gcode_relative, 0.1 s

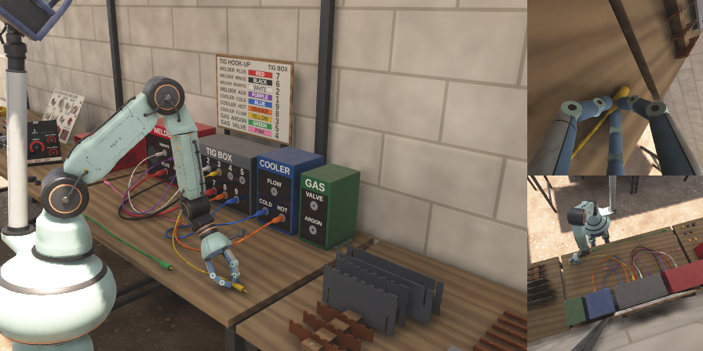R 306 -307 22, 1 -68 -73, -85 -39 35, 10, tips 0 -13 145, 10 6 144, -12 8 145. Base. Camera -507 -1253 782, 66 67 -33, 71 -70 1

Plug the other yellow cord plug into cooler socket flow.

G91 G1 X0.0 Y4.2 Z11.7 A0.0 B0.0 C0.0 S0.0
M100 (thumb) 0.0 1.6 -1.0
M100 (index) -2.0 -1.1 -0.9
M100 (middle) 0.2 -1.1 0.2
